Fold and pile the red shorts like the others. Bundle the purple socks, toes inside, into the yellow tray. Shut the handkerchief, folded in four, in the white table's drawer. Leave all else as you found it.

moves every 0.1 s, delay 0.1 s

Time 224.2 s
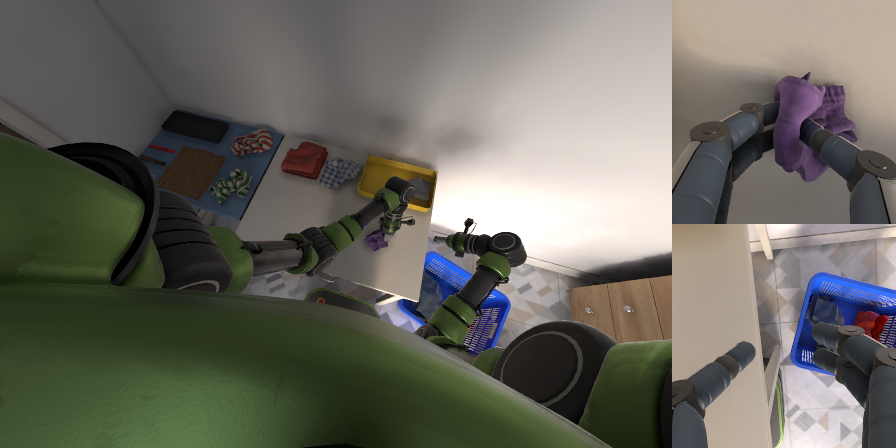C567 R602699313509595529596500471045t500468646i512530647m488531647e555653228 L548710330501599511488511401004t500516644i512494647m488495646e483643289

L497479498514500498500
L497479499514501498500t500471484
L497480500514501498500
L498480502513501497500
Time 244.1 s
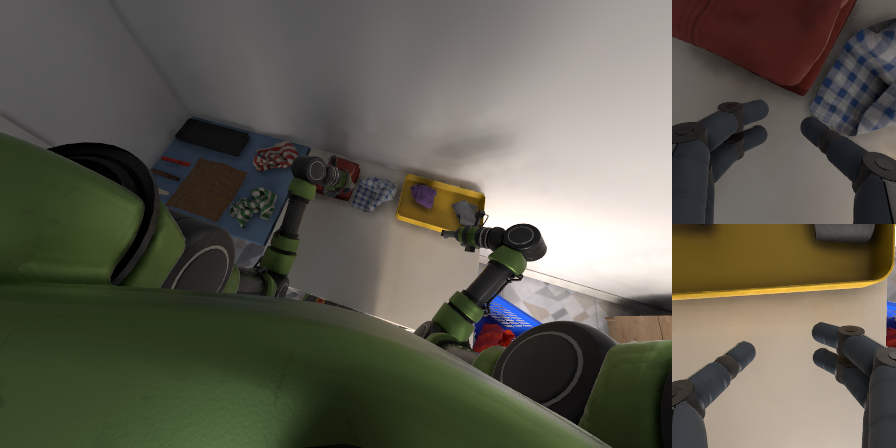C567 R607682313510595529596499471045t500468646i512530647m488531647e563651229 L506678357508597525599491505025t500522646i512479647m488480646e457651264

R502500497
hold
hold
hold
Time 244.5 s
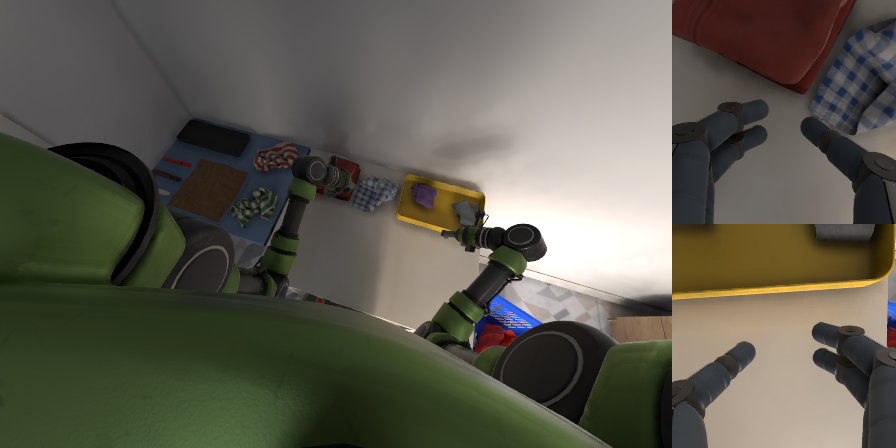C567 R606681311509595529595500470045t500468646i512530647m488531647e559651229 L505676357507596525600492504025t500522646i512479647m488480646e453651265

hold
hold
hold
hold
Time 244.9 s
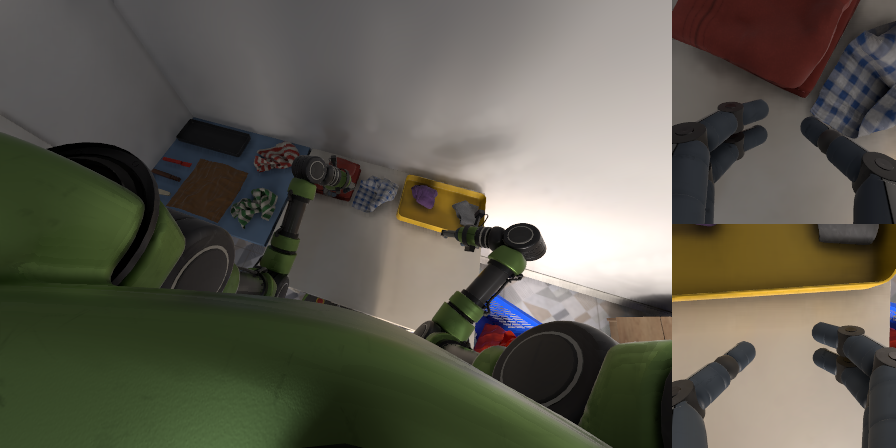C567 R607682313509595529596499471045t500468646i512530647m488531647e563651230 L506678357507597525600491505025t500522646i512479647m488480646e456651265

hold
hold
R500500501500499499500t500504500i500496500m500496500 Lt500499500
R501500503500498498500t500509500i500493500m500492500 L500500499t500495498i500503499m500503499
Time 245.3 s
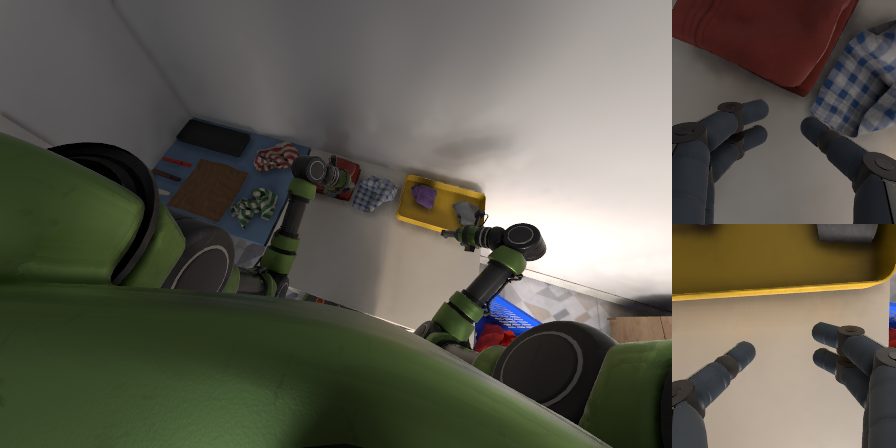C567 R607682313509595529596500471045t500468646i512530647m488531647e562651230 L506677358507597525600491505025t500522646i512479647m488480646e456651265

R502500505500496497500t500508498i500494499m500494499 L500500499499499500500t500499500i500501500m500500501
R503501507501495496500t500502500i500497500m500497500 L501501499t500496499i500503500m500503500
R503501509501494494500t500504500i500495500m500495500 L501501500499498500500t500494498i500505499m500505499
R503501511501493493500 L501502500499498500500t500501500i500500501m500501500
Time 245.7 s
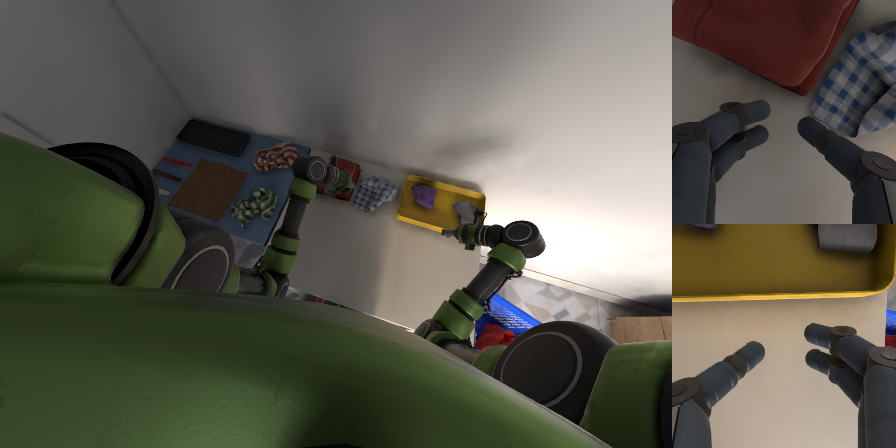C567 R608683315511595530597496475032t500475645i512524646m488524646e563651231 L506678357507597524599491505020t500519645i512482646m488481647e456651266

R504501513500491492500t500502500i500498500m500498500 L501502500499498500500t500503501i500499500m500499500
R504501515501490492500t500512496i500491497m500491497 L501502499498498500500
R505502517501489491500t500501500i500498500m500498500 L502502499498498501500
R504501520501487490500t500506498i500495499m500495499 L502502500498498501500i500499500
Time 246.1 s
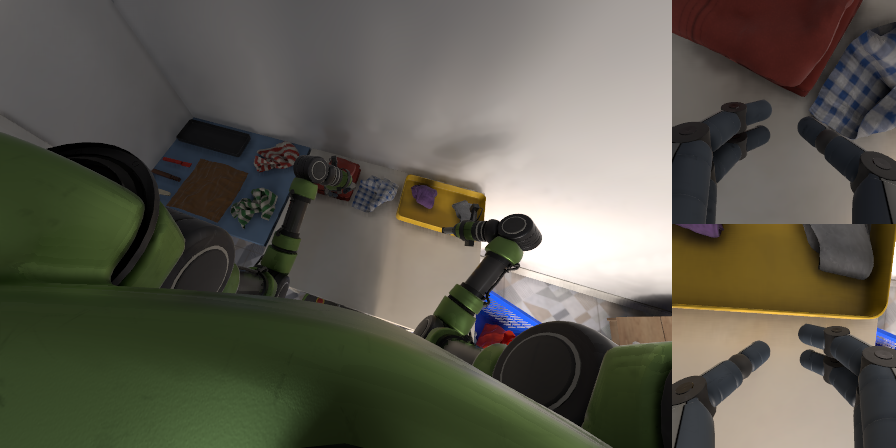C567 R609683319516593532598488484018t500483644i512518645m488518645e565651233 L507679358506597523599492508021t500520645i512482646m488482646e456651266

R504501522501486489500t500495502i500503501m500503501 L503502500498497501500
R503501523500484488500i500502501m500502501 L503503500498497500500
R502500525500483487500t500496502 L503503499498497500500
R500500526500482487500 L503504499497497500500
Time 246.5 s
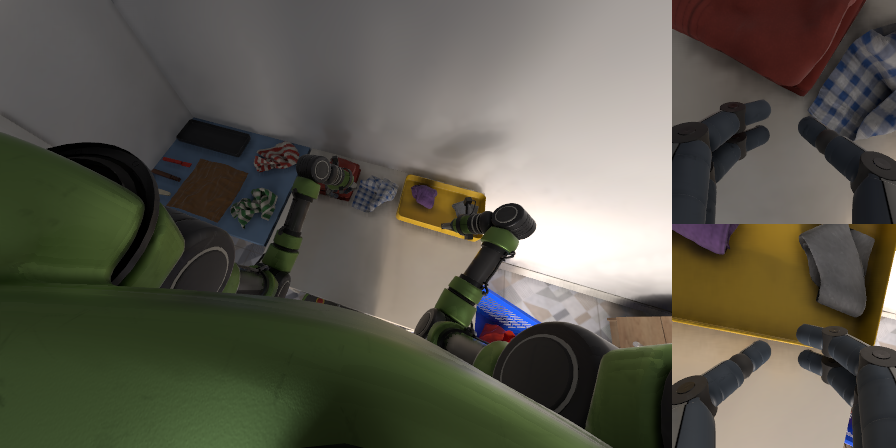C567 R611684325521591535598478497021t500481645i512518646m488518646e567651237 L507679358505598521599493510022t500520645i512481646m488481646e457651267

R499499526501482487500 L503503500497497500500
R498500526500481488500 L503503500497496501500
R497499527500481488500 L503503500498496501500
R496500527500480488500 L503503500498496501500
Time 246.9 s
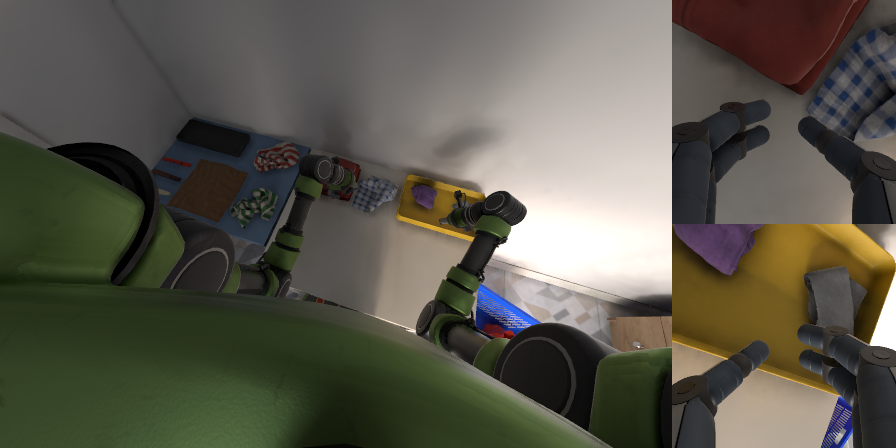C567 R611684335527587540591463519023t500479646i512519647m488519647e569650243 L509681358504598518599494515022t500520645i512481646m488481646e457651268

R494499527500480488500 L503503500498497500500
R492499526499480488500 L503503500498497500500
R491498526499480488500 L504503499497497500500
R490499526499479488500 L504503499497497500500
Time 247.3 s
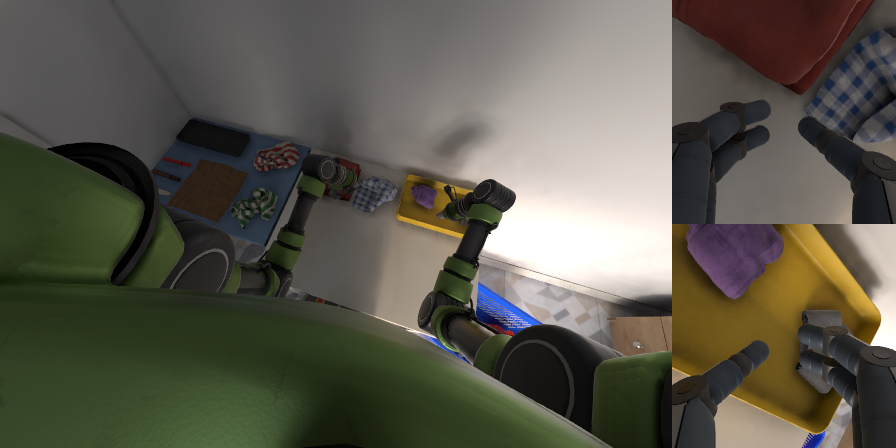C567 R609684344529584546579452538023t500479646i512519647m488519647e570648248 L510682358502599516598495519022t500520645i512481646m488481646e458651269

R489499525499479489500 L504503499498496500500
R487499525498479489500 L503503499498496501500
R485499524498479489500 L503502500498496501500
R484499524498478489500 L503502500498497501500
